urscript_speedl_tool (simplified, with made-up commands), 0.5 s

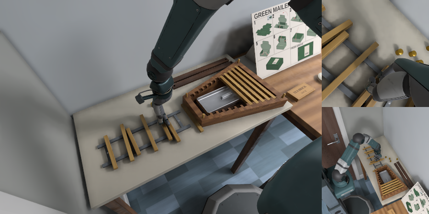R -32 563 371, 25 80 -55, -33 60 73, 0, tips 34 61 108, 20 42 64, 5 45 118. Base. Camera 594, -7 78 63, 100 9 0

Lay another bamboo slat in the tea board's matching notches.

speedl(in_tool([-0.011, -0.029, -0.039, 0.00, 0.00, 0.00]), a=5)
rq_move(255)
set_thumb([0.000, 0.000, 0.000])
set_index([0.000, 0.000, 0.000])
set_middle([0.000, 0.009, 0.004])
set_base([0.000, 0.000, 0.000])
